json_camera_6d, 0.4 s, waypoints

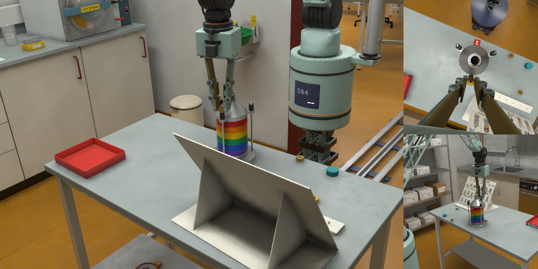R 64 -100 1390, 6 90 44, 89 15 -44, 24. Base. Camera 756, -6 -90 -44
{"arm": {"position": [0.064, -0.100, 1.390], "rotation": [0.458, -0.416, 0.785, 0.887, 0.151, -0.437], "gripper": 0.024}, "base": [0.000, 0.000, 0.000]}

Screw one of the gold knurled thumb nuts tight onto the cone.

{"arm": {"position": [0.065, -0.098, 1.391], "rotation": [0.457, -0.416, 0.786, 0.887, 0.150, -0.436], "gripper": 0.034}, "base": [0.000, 0.000, 0.000]}
